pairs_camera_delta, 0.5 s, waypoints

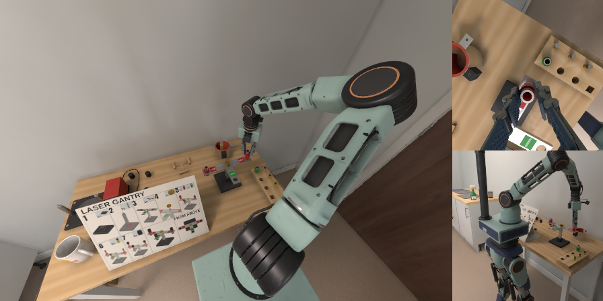R 114 7 796, 4 62 79, 92 28 -27, 27. Base. Camera 784, 0 -70 -71

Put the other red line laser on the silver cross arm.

position x=+0 y=+8 z=+8 rotation rx=+0.0 ry=+0.0 rz=-0.1 grip=-27 | base forward=+0 left=+0 turn_left=+0.0
